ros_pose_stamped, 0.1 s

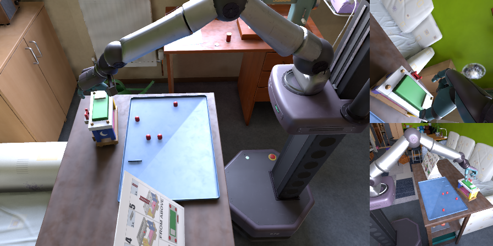R 791 -17 192, 6 -32 -95, 99 14 2, 54, tips 15 0 125, 15 94 125, 6 44 75, -10 40 66, -22 40 59. Base. Camera 478 681 872, -1 -63 -77, -100 2 -1
pose: {position: {x: 0.7909, y: -0.0170, z: 0.1925}, orientation: {x: 0.647, y: 0.745, z: -0.100, w: 0.129}}
gripper: {position: 0.0541}
thumb: {thumb_x: 0.0151, thumb_y: -0.0003, thumb_z: 0.1246}
index: {index_x: 0.0152, index_y: 0.0937, index_z: 0.1253}
middle: {middle_x: 0.0064, middle_y: 0.0438, middle_z: 0.0746}
ring: {ring_x: -0.0099, ring_y: 0.0401, ring_z: 0.0659}
little: {little_x: -0.0217, little_y: 0.0396, little_z: 0.0591}
base: {forward: 0.0000, left: 0.0000, turn_left: 0.000}

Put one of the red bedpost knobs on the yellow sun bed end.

pose: {position: {x: 0.7909, y: -0.0169, z: 0.1923}, orientation: {x: 0.647, y: 0.745, z: -0.100, w: 0.129}}
gripper: {position: 0.0713}
thumb: {thumb_x: 0.0151, thumb_y: -0.0091, thumb_z: 0.1236}
index: {index_x: 0.0209, index_y: 0.1020, index_z: 0.1253}
middle: {middle_x: 0.0049, middle_y: 0.0681, middle_z: 0.1150}
ring: {ring_x: -0.0099, ring_y: 0.0401, ring_z: 0.0661}
little: {little_x: -0.0213, little_y: 0.0399, little_z: 0.0584}
base: {forward: -0.0001, left: 0.0000, turn_left: 0.000}
